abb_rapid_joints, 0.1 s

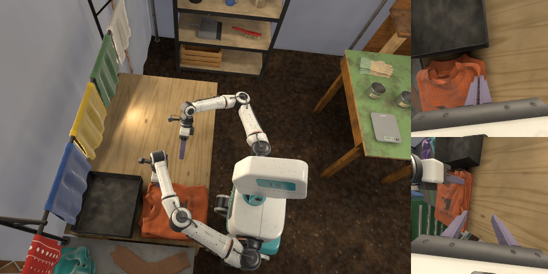R joints 79 67 -70 102 118 -81 -152, 438 -219 935, -1 59 -81, 11 -80 -58, 72. L joints 97 -12 -98 49 -86 96 67, 525 -39 879, 4 20 -98, 13 -97 -19, 3. Torso joints 282. Base. Camera 267 355 2304, 4 -45 -89, -98 -20 6
T_ROB_R: MoveAbsJ [79.1,67.3,-69.5,102.4,117.9,-80.7,-151.7], vmax, fine, tool0;
T_ROB_R: g_MoveTo 72.2;
T_ROB_L: MoveAbsJ [97.3,-11.6,-98.3,49.1,-85.9,96.2,67.1], vmax, fine, tool0;
T_ROB_L: g_MoveTo 3.5;
Set_torso [282.3];
Set_base [0.0,0.0,0.0];

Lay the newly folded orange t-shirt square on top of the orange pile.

T_ROB_R: MoveAbsJ [79.1,67.1,-69.5,102.2,117.9,-80.8,-151.8], vmax, fine, tool0;
T_ROB_L: MoveAbsJ [96.6,-13.6,-99.0,45.7,-86.3,96.7,65.6], vmax, fine, tool0;
T_ROB_L: g_MoveTo 0.4;
